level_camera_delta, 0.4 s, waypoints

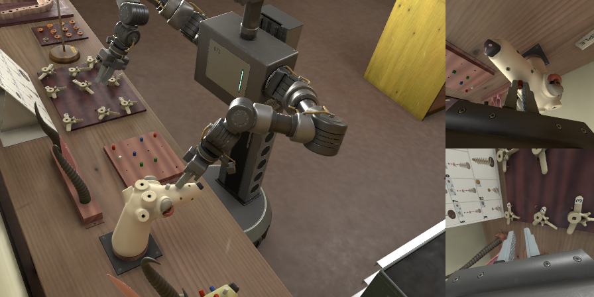R -331 986 1355, -43 86 -27, 62 50 60, 20. L 5 942 835, -48 87 -10, -26 -25 -93, 10. Base. Camera 1162, 9 68 72, 99 -13 0

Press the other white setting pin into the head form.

R500500500 L500499501500500500515 B500500500
